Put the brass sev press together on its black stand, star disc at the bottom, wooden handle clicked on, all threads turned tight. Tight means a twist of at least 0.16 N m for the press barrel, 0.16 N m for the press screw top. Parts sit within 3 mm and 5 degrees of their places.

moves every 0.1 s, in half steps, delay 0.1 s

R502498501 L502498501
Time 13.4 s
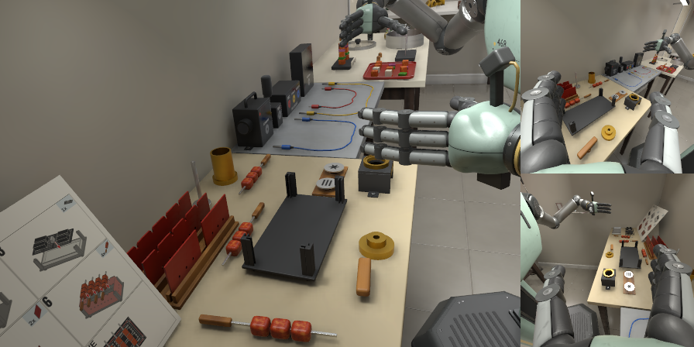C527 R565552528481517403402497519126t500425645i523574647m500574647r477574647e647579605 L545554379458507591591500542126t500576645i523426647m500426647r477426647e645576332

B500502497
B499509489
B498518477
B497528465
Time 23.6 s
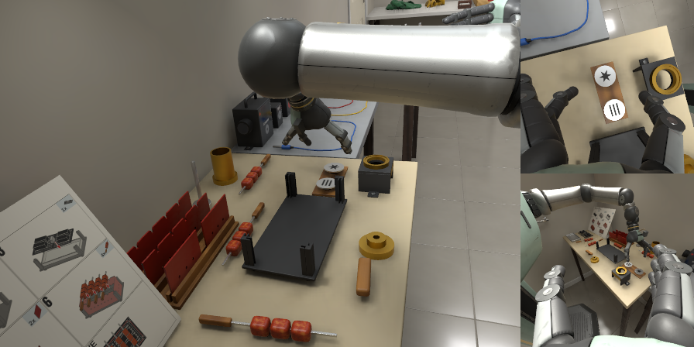C527 R615552490418517446445497583126t500425645i523574647m500574647r477574647e726580485 L526606483531588537577500436090t500558646i523398629m500450647r477398629e502530381

L512548520t500492499m500505500
L515550519t500492500m500505500
L513546518t500491500
L512542513t500501500m500502500
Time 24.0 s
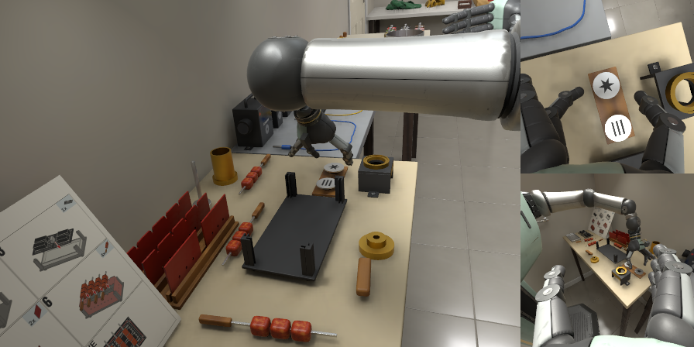C527 R615552490418517446445497583126t500425645i523574647m500574647r477574647e726580485 L528617487531588537577500436075t500550645i523398629m500457647r477398629e504536387

L507532508t500491500i500502502m500518497r500502502
L505522503t500501500i500500499m500501500r500500499e506510510
L503510499t500497500m500498500e504502506
Lt500497500e500502504
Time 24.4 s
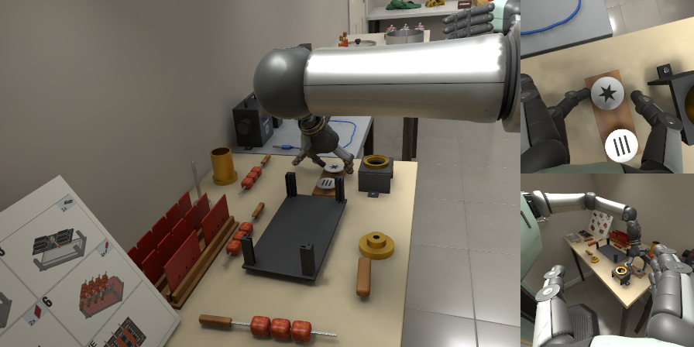C527 R615552490418517446445497583126t500425645i523574647m500574647r477574647e726580485 L530624489531588537577500436062t500546645i523399630m500466646r477399630e505541390

hold
Li500498498r500498498
hold
Li500498498r500498498
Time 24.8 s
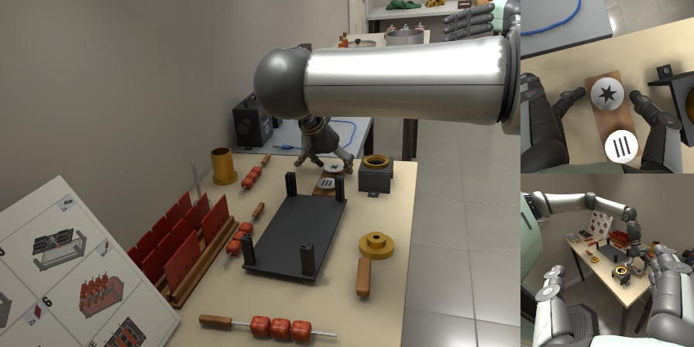C527 R615552490418517446445497583126t500425645i523574647m500574647r477574647e726580486 L530624490531588537577500436066t500543645i523403634m500460647r477403634e505541390

hold
Li500498498r500498498
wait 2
L501504498t500497500i500493494m500502500r500493494
L501506498i500494495m500505500r500494495
L501504498t500499500i500493494m500501500r500493494
Lt500497500i500496496m500504500r500496496
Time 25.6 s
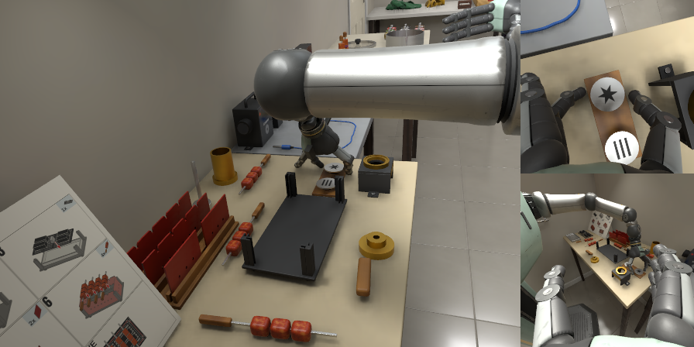C527 R615552490418517446445497583126t500425645i523574647m500574647r477574647e726580486 L530625490531588537577500436063t500542645i523401633m500461647r477401633e505541390

Lt500494500m500505500
Lt500490500
Lt500490500m500505500
Lt500495500m500505500
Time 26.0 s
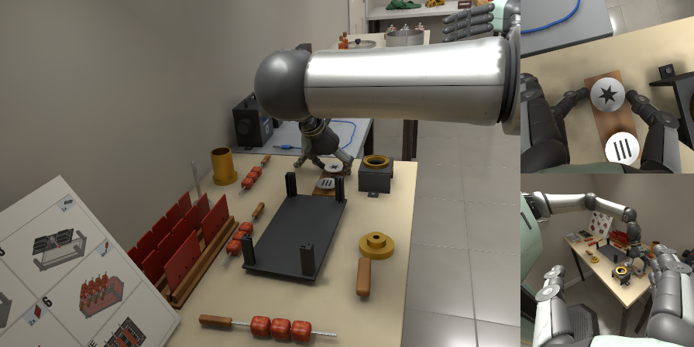C527 R615552490418517446445497583126t500425645i523574647m500574647r477574647e726580486 L530625490531588537577500436054t500537645i523401632m500465647r477401632e505541390

Lt500495500m500505500
Lt500497499m500504499
Lt500494498i500499499m500509498r500499499
Lt500492498i500503502m500513497r500503502
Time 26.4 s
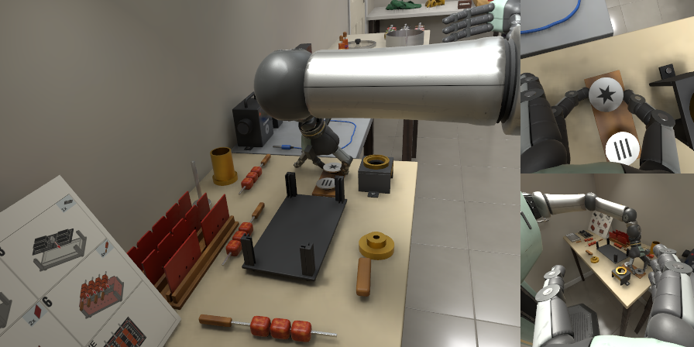C527 R615552490418517446445497583126t500425645i523574647m500574647r477574647e726580486 L530625490531588537577500436048t500532645i523401633m500467647r477401633e505541390

Lt500493498i500505504r500505504
L502494496t500496499i500505503m500509498r500505503
L502488496t500495499i500502502m500511498r500502502
L502480496501502498500i500501501m500511498r500501501
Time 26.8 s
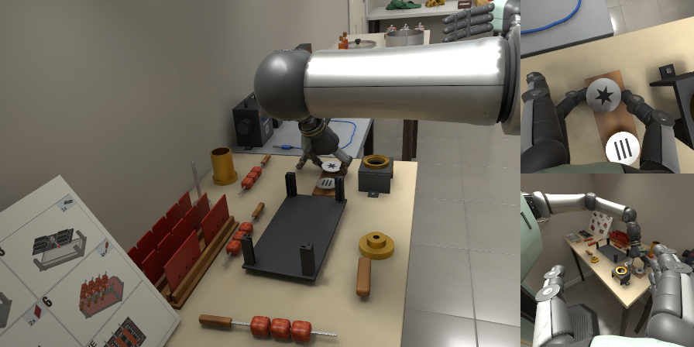C527 R615552490418517446445497583126t500425645i523574647m500574647r477574647e726580486 L530625490531588537577500436044t500530644i523408638m500468646r477408638e505541390

L504464493500504500500t500493499i500501500m500510498r500501500
L511446488500504500500t500503501i500488490m500496502r500488490e496466494
L531436471500506500500i500487490r500487490
L539450463500506500500i500485488r500485488
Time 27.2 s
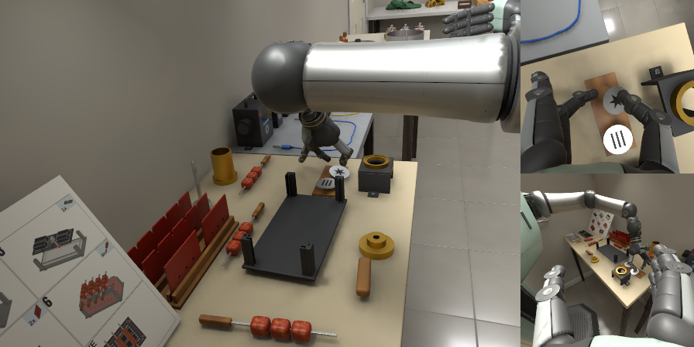C527 R615552490418517446445497583126t500425645i523574647m500574647r477574647e726580485 L531617489532588536576500435028t500524644i523411640m500479644r477411640e505537389

L523476476i500491492r500491492
Li500497497r500497497
hold
hold
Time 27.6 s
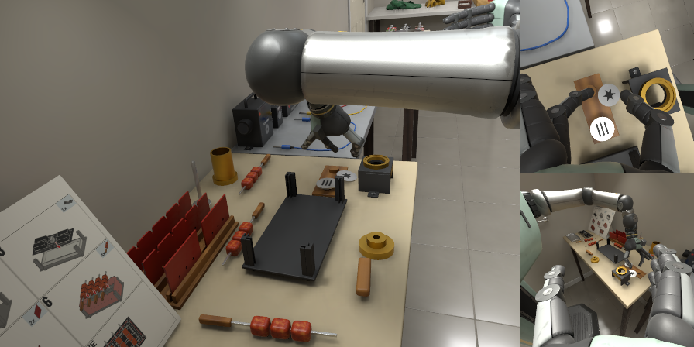C527 R615552490418517446445497583126t500425645i523574647m500574647r477574647e726579485 L536611484532588536574500433038t500529645i523397629m500472647r477397629e503534385

L502498496
hold
hold
L499494497500506504500t500501500
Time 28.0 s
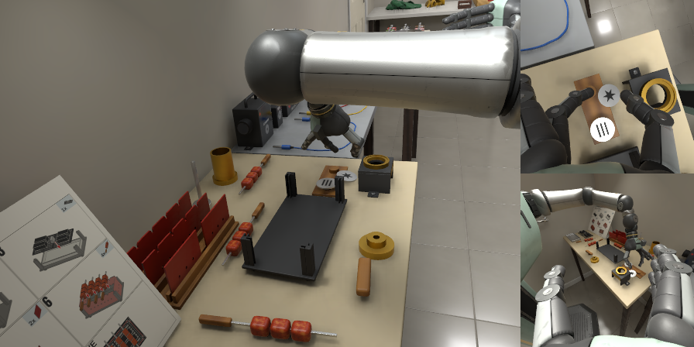C527 R615552490418517446445497583126t500425645i523574647m500574647r477574647e726579485 L536611484533588535574500433039t500529645i523397629m500472647r477397629e503534385

L501490498500514509500t500504500m500496500
L503482499502524519500t500508500m500492500
L504478497500536527500t500511500m500489500
L504482496497552537500t500510500m500490500
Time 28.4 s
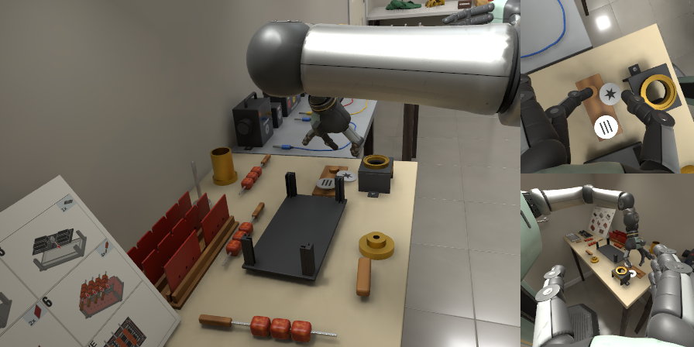C527 R615552490418517446445497583126t500425645i523574647m500574647r477574647e726579485 L536609484529590533567505426044t500532645i523397629m500470647r477397629e505530388

L505494494494566542500m500494500e544440563
L508516493491576545500e553450572
L509536491487580543500e561462575
L510544489484578537500
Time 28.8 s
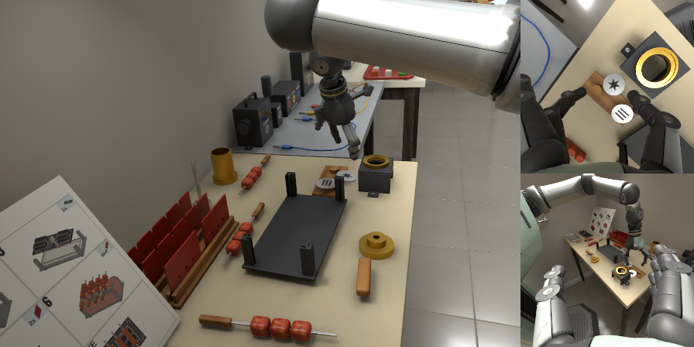C527 R615552490418517446445497583126t500425645i523574647m500574647r477574647e726579485 L537609484513597519523515404062t500540645i523397629m500461647r477397629e513519399

L507542490483566529500
L505540494486550522500
L503538495491532513500
L501530494495516506500
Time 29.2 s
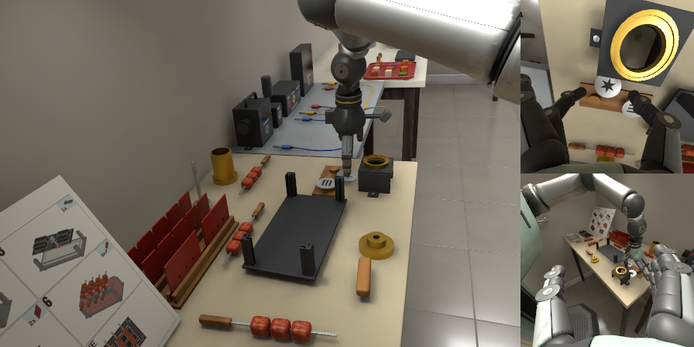C527 R615552490418517446445497583126t500425645i523574647m500574647r477574647e726579485 L539618482496600504472503404063t500541645i523397629m500461647r477397629e525516413

L500520496
L501510498
hold
hold
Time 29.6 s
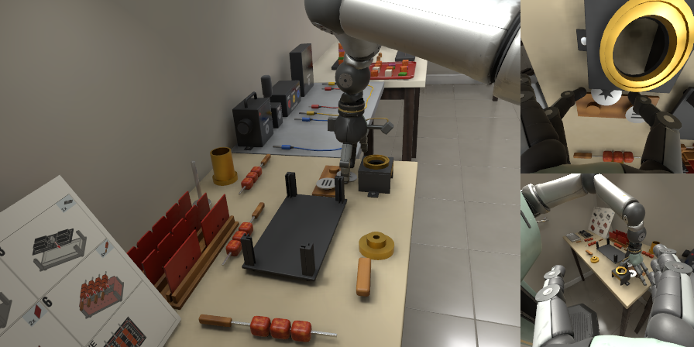C527 R615552490418517446445497583126t500425645i523574647m500574647r477574647e726579485 L539623482493600502465500406063t500541645i523397629m500461647r477397629e527519415

hold
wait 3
L499504497503500499500
L498508499
L498512499
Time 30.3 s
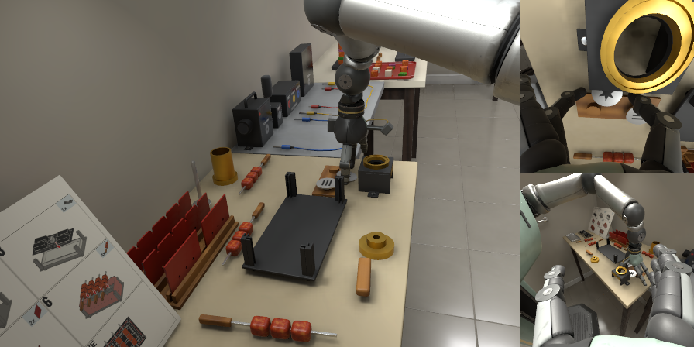C527 R615552490418517446445497583126t500425645i523574647m500574647r477574647e726579485 L539624482494600503465501406063t500541645i523397629m500461647r477397629e526519415

L501512498
hold
Lm500499500
hold
hold
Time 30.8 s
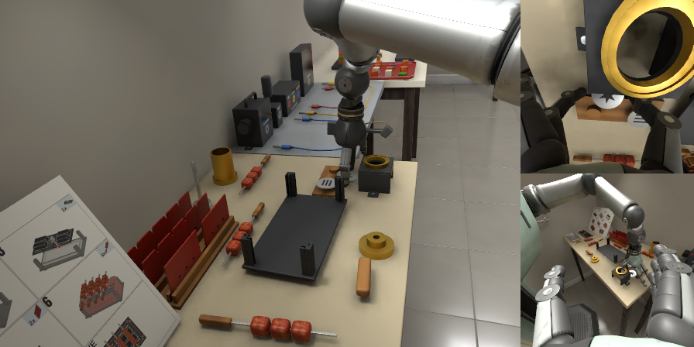C527 R615552490418517446445497583126t500425645i523574647m500574647r477574647e726579485 L538626482494600503465501406063t500541645i523397629m500461646r477397629e526520415

Lm500498500
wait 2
Lm500499501
Lt500498501m500501501
L501500498t500495500m500505500
Lt500491500m500508500
L500502496t500489500m500511500
Lt500496500i500501501m500505500r500501501
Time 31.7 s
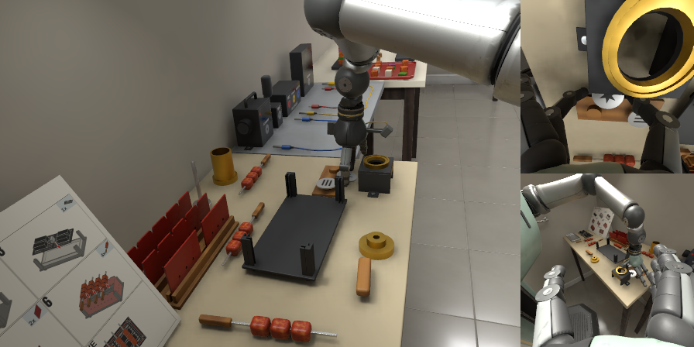C527 R615552490418517446445497583126t500425645i523574647m500574647r477574647e726579485 L538626482494600503465501406055t500538645i523397629m500465646r477397629e526520416

Lt500493499i500505504m500510498r500505504
Lt500490498i500506505m500514497r500506505
L501500498i500506505m500513497r500506505
L501498498t500493499i500506505m500506499r500506505
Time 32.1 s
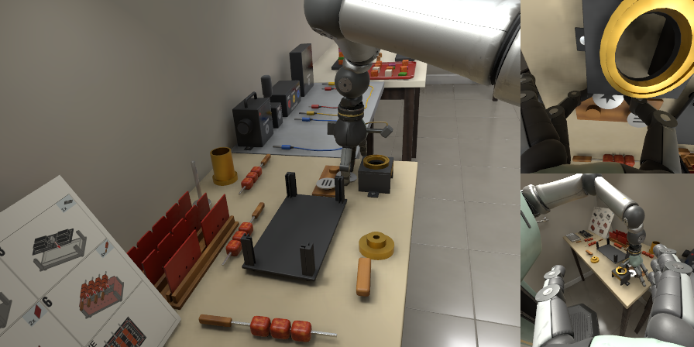C527 R615552490418517446445497583126t500425645i523574647m500574647r477574647e726579485 L538626482494600503465501406044t500534645i523402632m500472646r477402632e526520416

L499496497i500506505r500506505
L499494497i500507505r500507505
L499490497t500494499i500505503m500506499r500505503
L499484497t500494499i500502501m500506499r500502501
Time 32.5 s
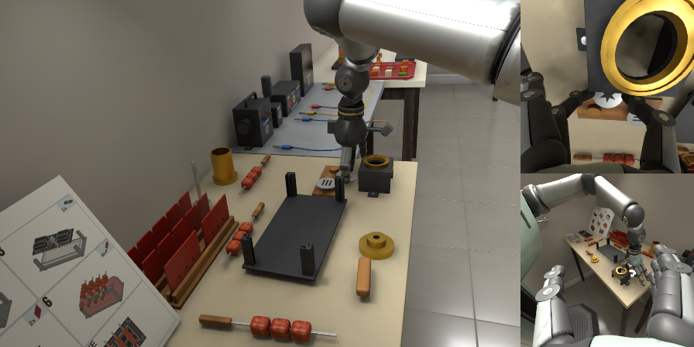C527 R615552490418517446445497583126t500425645i523574647m500574647r477574647e726579485 L539625482494600503465501406037t500530644i523408638m500475645r477408638e526520415

L501480498t500494499i500502501m500507499r500502501
L501480498t500502501i500488491m500495502r500488491e506484501
L501484498i500488491m500493502r500488491
L501490498
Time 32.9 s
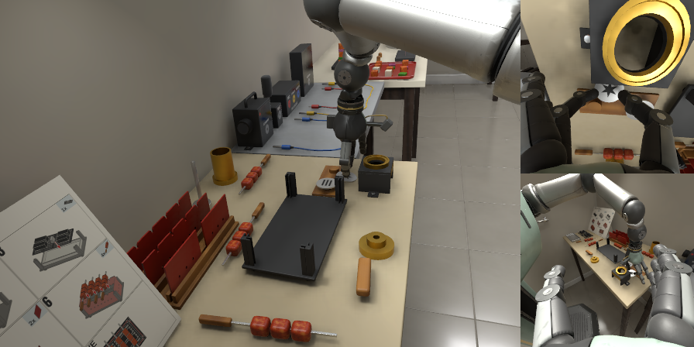C527 R615552490418517446445497583126t500425645i523574647m500574647r477574647e726579485 L538621482494600503465501406030t500526644i523406636m500478646r477406636e526517415

Li500495495r500495495
L499498497
hold
Lt500506503m500494502
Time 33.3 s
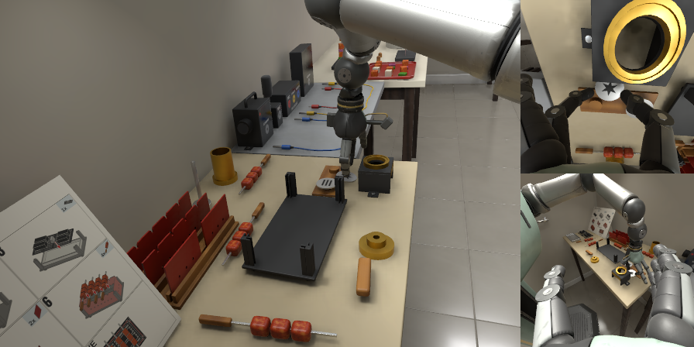C527 R615552490418517446445497583126t500425645i523574647m500574647r477574647e726579485 L538620482494600503465501406039t500529645i523399629m500472647r477399629e527516415

Lt500519505i500500501m500483503r500500501
Lt500536503m500467503
Lt500538499i500500501m500465499r500500501
Lt500530497m500469497
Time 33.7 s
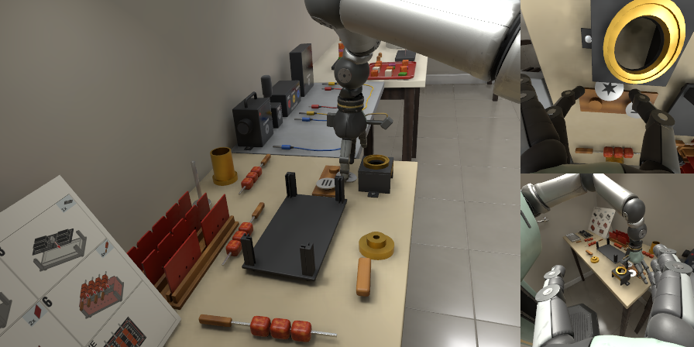C527 R615552490418517446445497583126t500425645i523574647m500574647r477574647e726579485 L538620482494600503465501406081t500550650i523397629m500451651r477397629e527516415

Lt500519495
Lt500510497m500490498
Lt500504499i500499499r500499499
Lt500502499m500500499
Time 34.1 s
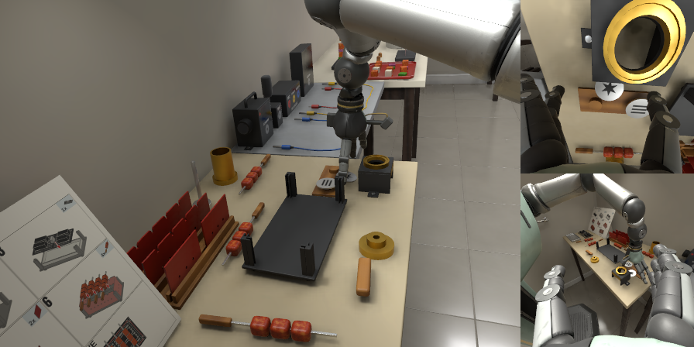C527 R615552490418517446445497583126t500425645i523574647m500574647r477574647e726579485 L538620482494600503465501406126t500573646i523399630m500427647r477399630e527516415

Lt500497499m500505499
Lt500493499m500508500
Lt500490499m500510500
Lt500490500m500510500
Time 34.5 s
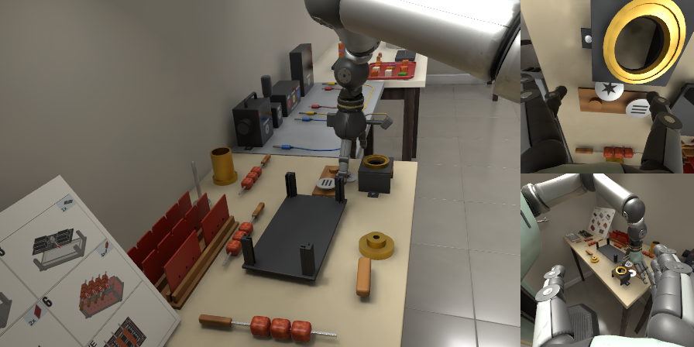C527 R615552490418517446445497583126t500425645i523574647m500574647r477574647e726579485 L538620482494600503465501406119t500569645i523399631m500432647r477399631e527516415

Lt500491500m500511500
Lt500493500m500511500
Lt500494500m500511500
Lt500494500m500511500
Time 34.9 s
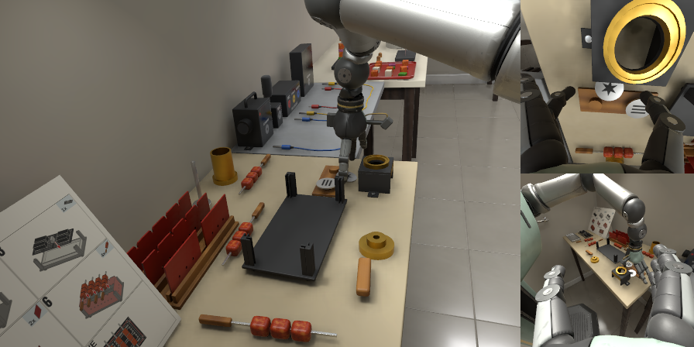C527 R615552490418517446445497583126t500425645i523574647m500574647r477574647e726579485 L538620482494600503465501406096t500559645i523399631m500445647r477399631e527516415

Lt500493500m500511497
Lt500493499m500511492
Lt500492499m500511488
Lt500491499m500505494
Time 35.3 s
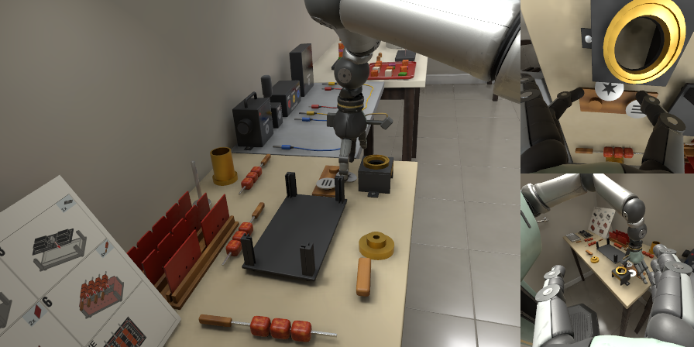C527 R615552490418517446445497583126t500425645i523574647m500574647r477574647e726579485 L538620482494600503465501406075t500553645i523399631m500460642r477399631e527516415

Lt500491496m500503495
Lt500491493
Lt500491490
Lt500495493
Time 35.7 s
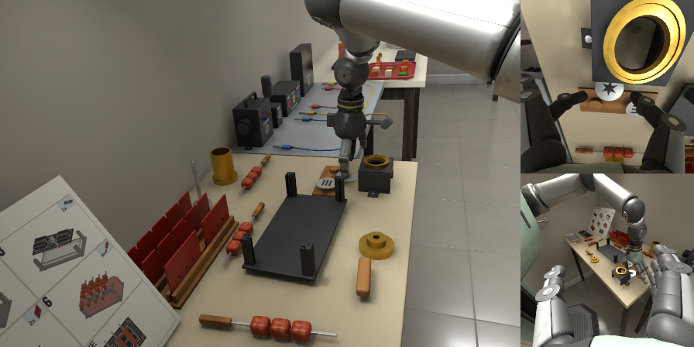C527 R615552490418517446445497583126t500425645i523574647m500574647r477574647e726579485 L538620482494600503465501406059t500542641i523399631m500465636r477399631e527516415

Lt500496494
Lt500499501i500499499m500503499r500499499
Lt500502502m500500499r500498498
Lt500500499i500498498
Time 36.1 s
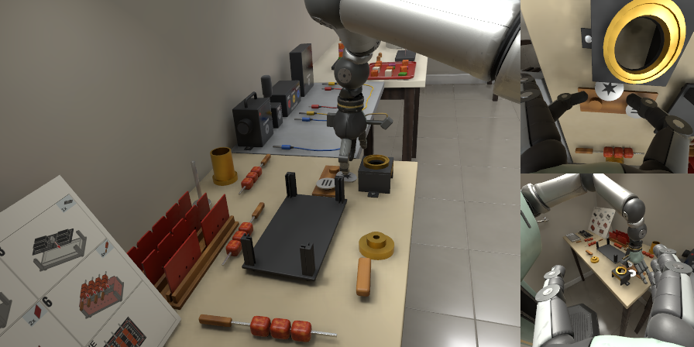C527 R615552490418517446445497583126t500425645i523574647m500574647r477574647e726579485 L538620482494600503465501406053t500537635i523399631m500466635r477399631e527516415

L499500497501494498500t500500499m500499500
L497504496502486496500t500499497
L496508496503478495500i500497497
L496510496504472493500
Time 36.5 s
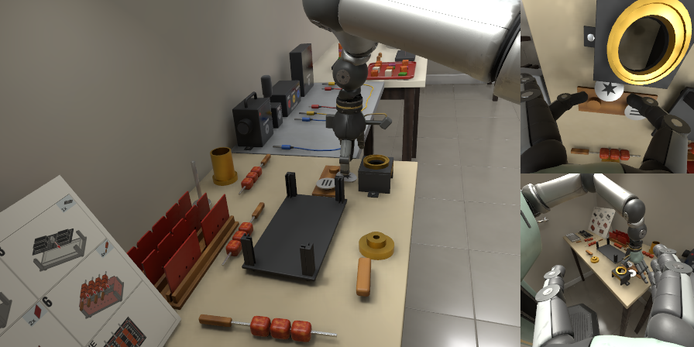C527 R615552490418517446445497583126t500425645i523574647m500574647r477574647e726579485 L538621482495600504472502404054t500537634i523399631m500465634r477399631e526517414

L496510496505472494500
L497510496504476493500
L497510496503482495500
L497508496502490496500
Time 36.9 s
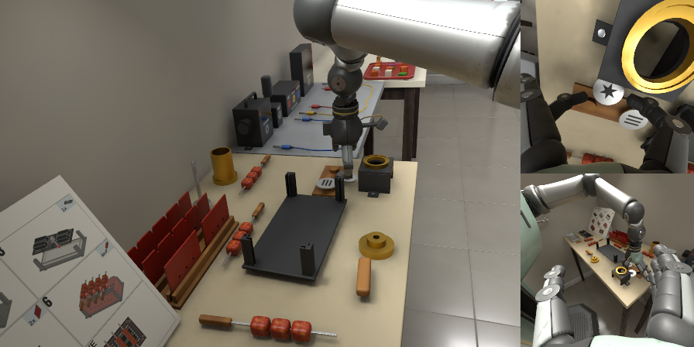C527 R615552490418517446445497583126t500425645i523574647m500574647r477574647e726579485 L537624482500600506491506401054t500537633i523399631m500465634r477399631e522521412

L502508496
L502508496
hold
L499500497
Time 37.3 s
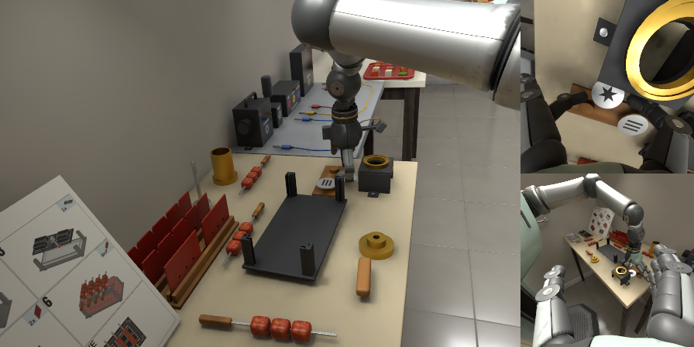C527 R615552490418517446445497583126t500425645i523574647m500574647r477574647e726579485 L537626482501600506494506400054t500537633i523399631m500465634r477399631e521523411

hold
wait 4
L501504498
L501508498
L499512497
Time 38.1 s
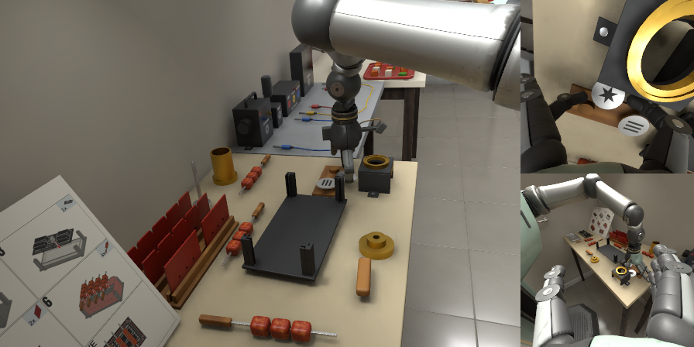C527 R615552490418517446445497583126t500425645i523574647m500574647r477574647e726579485 L537627482501600506493506400054t500537633i523399631m500465634r477399631e521524411

L499510497
hold
L500504496t500498498i500498498m500502498r500498498
Lt500495496m500505497
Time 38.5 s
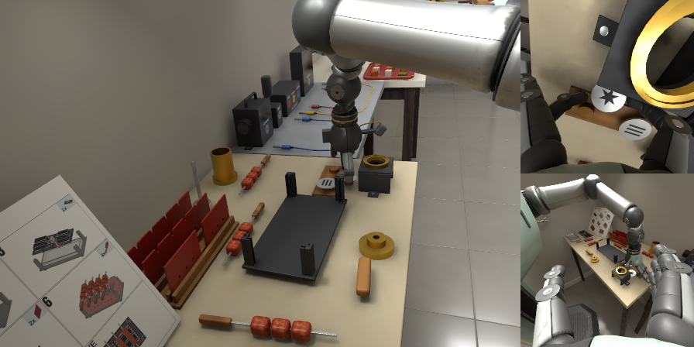C527 R615552490418517446445497583126t500425645i523574647m500574647r477574647e726579485 L537628482500600507493507400053t500537633i523399631m500466634r477399631e521525412

L500506496t500492496m500509497
Lt500489498m500510499
L502504496t500500501i500498498m500502499r500498498
Lt500499500i500500499m500504498r500501500
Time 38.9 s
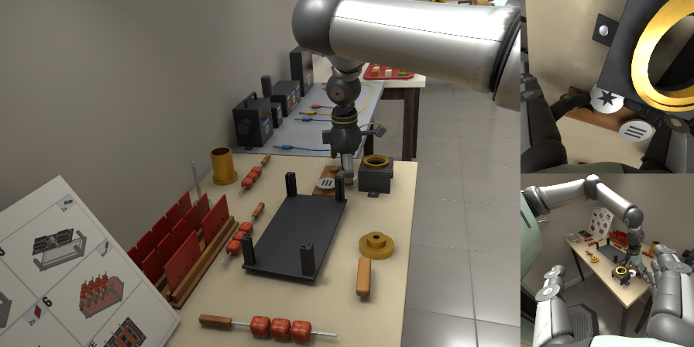C527 R615552490418517446445497583126t500425645i523574647m500574647r477574647e726579485 L537629482500600507493507400043t500531630i523400632m500470631r477400631e521525412

Li500502502r500502502
Lt500498499i500502502m500505499r500503502
L500502496i500502501m500505499r500501501
L500500496
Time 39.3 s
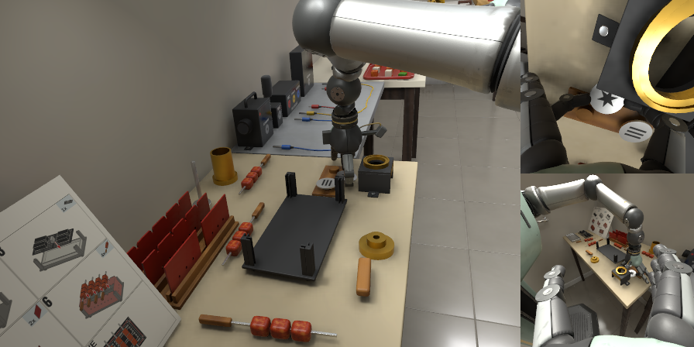C527 R615552490418517446445497583126t500425645i523574647m500574647r477574647e726579485 L537629482500600506494506400044t500532629i523403634m500470630r477405635e521526412

L500498496
L500496496i500504503r500500499
L500494496t500496499i500506504m500506499r500501500
L499494497
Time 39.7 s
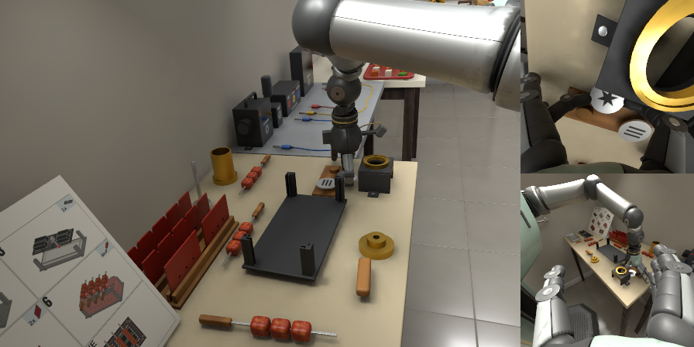C527 R615552490418517446445497583126t500425645i523574647m500574647r477574647e726579485 L537629482501600506493506400043t500532629i523406636m500471630r477405636e521525412

L501492498t500495498i500505503m500507498r500506504
L501492498t500494498i500505503m500509498r500507504
L501492498i500507504r500507504
L499488497i500507504m500510497r500507504
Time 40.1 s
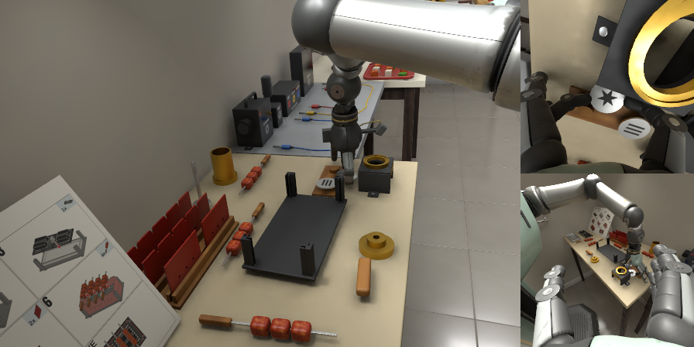C527 R615552490418517446445497583126t500425645i523574647m500574647r477574647e726579485 L537627482501600506493506400043t500532629i523413640m500471631r477411639e521525412

L499484497i500506503r500506503e505486503
L499482497497498501500i500505502r500505503
L501482498493498501500i500504502r500505503
L503486499491500500500
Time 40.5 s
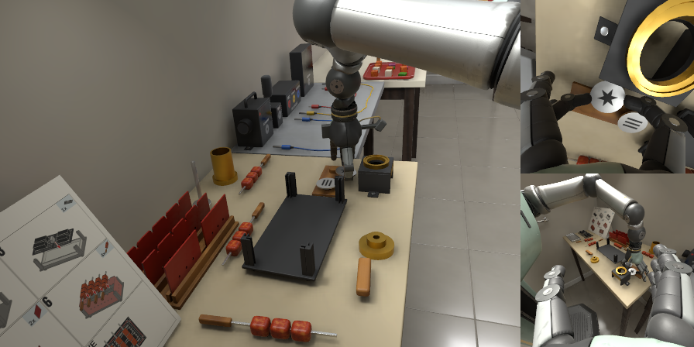C527 R615552490418517446445497583126t500425645i523574647m500574647r477574647e726579485 L537624482500600505494505400043t500532629i523420644m500471631r477417642e522522412

L501488498493500501500i500502501r500504502
L499492497496500500500
hold
hold
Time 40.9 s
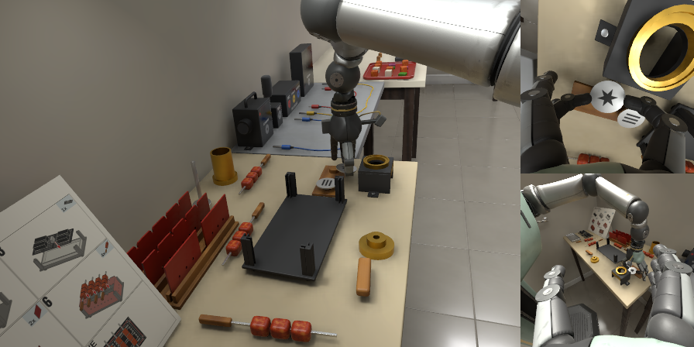C527 R615552490418517446445497583126t500425645i523574647m500574647r477574647e726579485 L537623482500600500494500400043t500532629i523422645m500471631r477421645e525521415

hold
hold
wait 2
L499494497
L499486497
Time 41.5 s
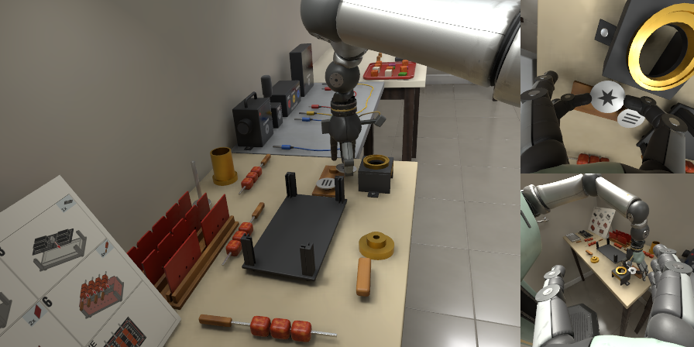C527 R615552490418517446445497583126t500425645i523574647m500574647r477574647e726579485 L537623482500600500494500400043t500532629i523422645m500471631r477421645e525521415

L499474497
L502462496
L502456496
L503454495
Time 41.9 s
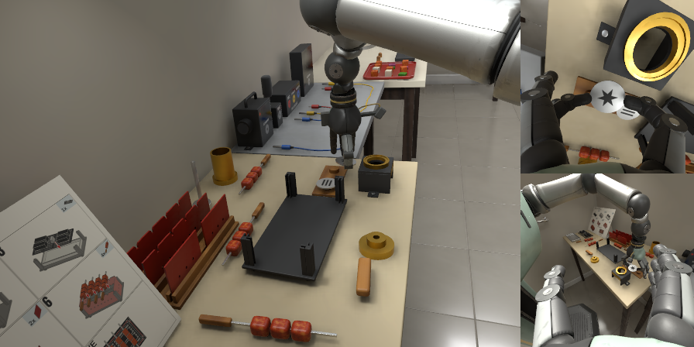C527 R615552490418517446445497583126t500425645i523574647m500574647r477574647e726579485 L537617482500600500494500400043t500532629i523422645m500471631r477421645e525518414

L510456489500500496500
L522464482500500491500
L533478474502500487500
L541492467503500486500e476500472
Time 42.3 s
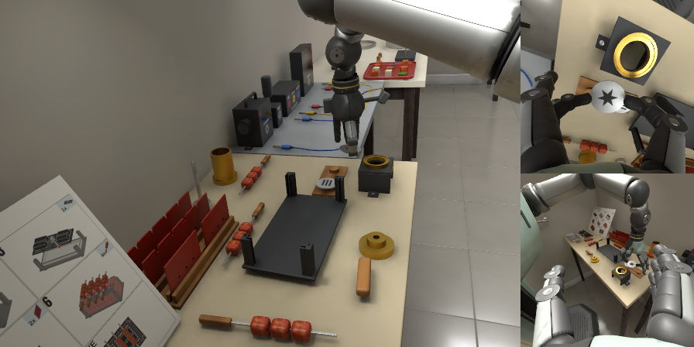C527 R615552490418517446445497583126t500425645i523574647m500574647r477574647e726579485 L541608480504600501494501400043t500532629i523422645m500471631r477421645e523514411

L544498466502500483500e474506471
L540498469501500485500e478510478
L533502474501500489500e483512485
L525506481501500494500e489510490
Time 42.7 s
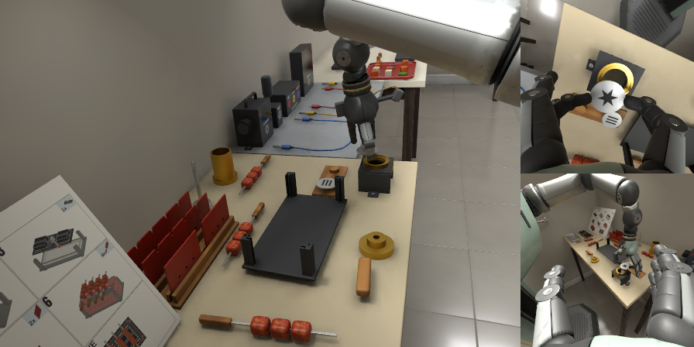C527 R615552490418517446445497583126t500425645i523574647m500574647r477574647e726579485 L550608474515599502494503400043t500532629i523422645m500471631r477421645e518515405

L518506487500500496500
L512504490
L505502494
hold
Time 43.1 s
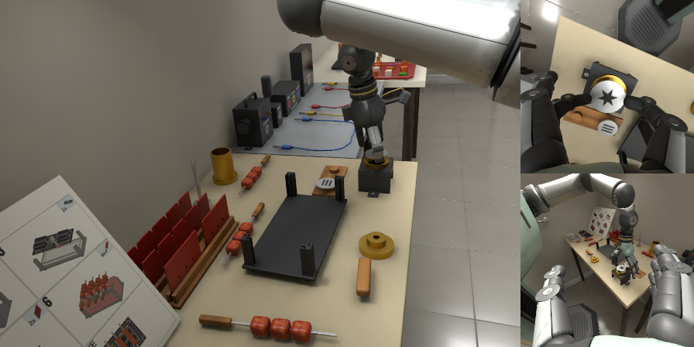C527 R615552490418517446445497583126t500425645i523574647m500574647r477574647e726579485 L553610471518598502494503400043t500532629i523422645m500471631r477421645e516516403

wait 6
L500500496
L500512496
L499522497
L501516498
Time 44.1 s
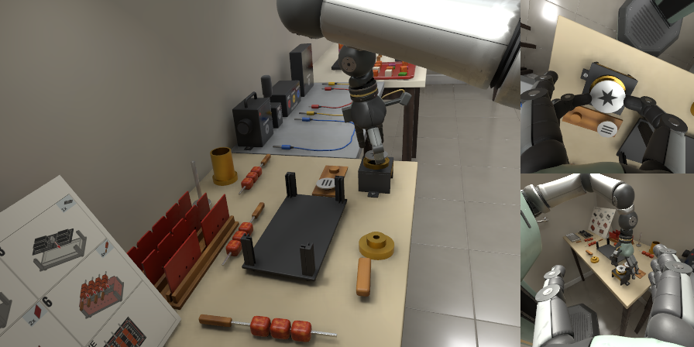C527 R615552490418517446445497583126t500425645i523574647m500574647r477574647e726579485 L553611471518598502494503400043t500532629i523422645m500471631r477421645e516517403

Lt500495499m500508497
Lt500498500m500503499
Lt500501500m500499500
hold
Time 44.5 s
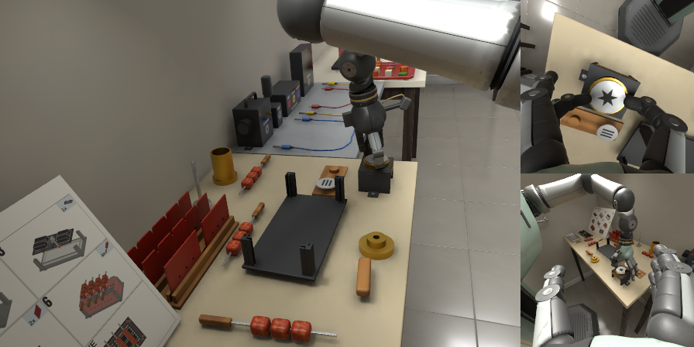C527 R615552490418517446445497583126t500425645i523574647m500574647r477574647e726579485 L553613471518598502494503400043t500532629i523422645m500471631r477421645e516519404

Lt500502500m500499500
Lm500498500
Lt500503500m500498500
Lt500503500m500498500
Lt500503501
Lt500503501
Lt500505503m500497502
